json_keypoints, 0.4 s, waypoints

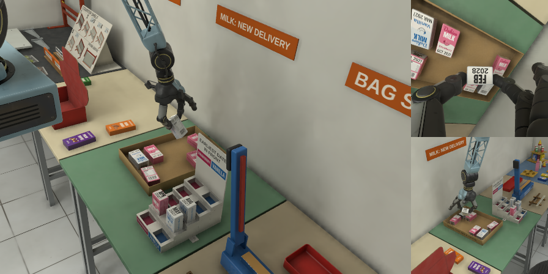R 727 229 171, 20 -3 -98, 94 27 19, 42, tips 0 -34 176, 30 103 172, 0 32 178, -30 101 173. Camera -39 -698 925, 59 57 -57, 73 -67 8
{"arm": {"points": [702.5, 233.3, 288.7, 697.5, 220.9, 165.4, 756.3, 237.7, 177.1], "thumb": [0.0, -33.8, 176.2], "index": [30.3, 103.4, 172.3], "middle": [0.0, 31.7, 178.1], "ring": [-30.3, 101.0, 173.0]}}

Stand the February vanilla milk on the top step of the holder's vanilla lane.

{"arm": {"points": [676.2, 213.0, 294.0, 694.8, 186.6, 176.1, 733.5, 211.7, 186.0], "thumb": [0.0, -28.4, 175.2], "index": [30.3, 100.6, 173.5], "middle": [0.0, 23.3, 176.3], "ring": [-30.3, 100.6, 173.2]}}
